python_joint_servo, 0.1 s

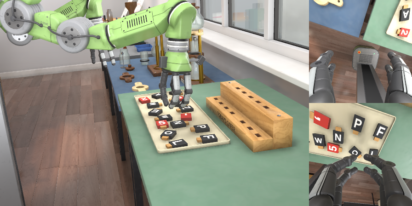R joints 32 -15 72 48 51 -143 109, 406 -424 116, -13 -2 -99, 7 -100 1, 15, tips 18 -16 146, 18 15 147, -18 15 146, -18 -15 146. L joints -4 -54 74 94 125 145 -137, 346 168 147, 6 -5 -100, 10 -99 5, 126, tips 18 74 147, 18 -74 147, -18 -74 147, -18 74 147. Torso joints 761. Base. Camera -14 -1406 460, 33 89 -31, 93 -36 -8
right.servo_j([0.555, -0.266, 1.258, 0.836, 0.890, -2.495, 1.897])
right.gripper.move(0.015)
right.move_thumb(0.018, -0.016, 0.146)
right.move_index(0.018, 0.015, 0.147)
right.move_middle(-0.018, 0.015, 0.146)
right.move_ring(-0.018, -0.015, 0.146)
left.servo_j([-0.065, -0.934, 1.297, 1.640, 2.187, 2.523, -2.391])
left.gripper.move(0.126)
left.move_thumb(0.018, 0.074, 0.147)
left.move_index(0.018, -0.074, 0.147)
left.move_middle(-0.018, -0.074, 0.147)
left.move_ring(-0.018, 0.074, 0.147)
torso.move(0.761)
base.move(0.000, 0.000, 0.000)

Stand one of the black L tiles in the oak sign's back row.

right.servo_j([0.627, -0.192, 1.236, 0.781, 0.813, -2.514, 1.893])
right.gripper.move(0.016)
right.move_index(0.018, 0.016, 0.147)
left.servo_j([-0.065, -0.934, 1.297, 1.640, 2.186, 2.524, -2.391])
